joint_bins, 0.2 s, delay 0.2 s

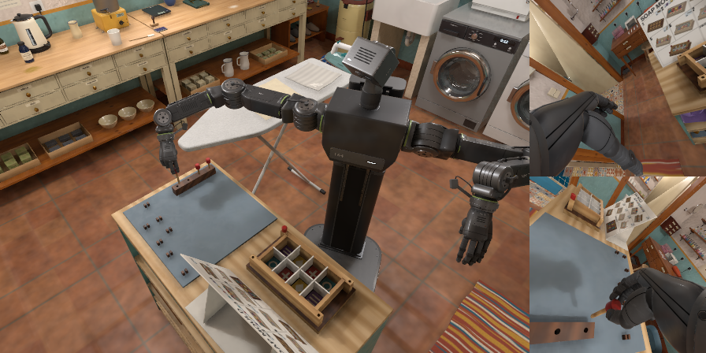R joints 77 101 -86 63 132 -74 -80, 324 -658 987, 0 -1 -100, 83 56 0, 13, tips 13 26 104, 20 51 105, 5 53 105, -8 36 47, -18 35 43. L joints 148 90 -124 129 81 -80 40, 418 341 1118, 0 0 -100, -100 0 0, 81, tips 13 10 103, 18 -89 104, 3 -90 105, -11 -90 102, -24 -88 86. Torso joints 727. Base. Camera 1139 77 1936, -66 -29 -70, -38 93 -2

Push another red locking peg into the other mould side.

131 131 129 163 115 144 157 1 128 128 128 128 128 128 128 128 128 128 128 128 128 128 128 128 128 128 128 129 127 128 255 128 128 128 128 128 128 128 128 128 128 128 128 128 128 128 127 128 128 128
